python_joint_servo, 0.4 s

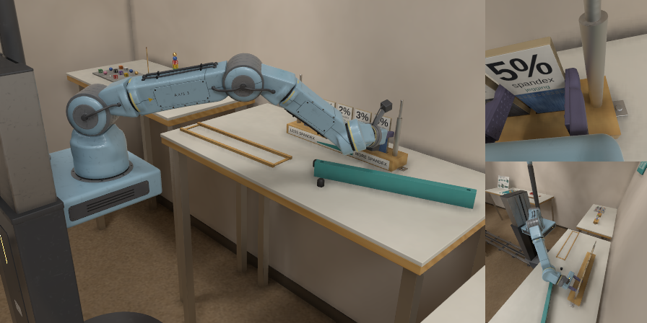R joints 48 71 10 57 92 49 34, 740 -462 96, 98 1 -21, 1 -100 -1, 54. Torso joints 575. Base. Camera -458 -1183 616, 60 68 -41, 75 -66 0
arm.servo_j([0.834, 1.244, 0.183, 0.991, 1.602, 0.849, 0.597])
arm.gripper.move(0.054)
torso.move(0.575)
base.move(0.000, 0.000, 0.000)

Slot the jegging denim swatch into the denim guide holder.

arm.servo_j([0.833, 1.245, 0.182, 0.990, 1.599, 0.850, 0.600])
arm.gripper.move(0.069)
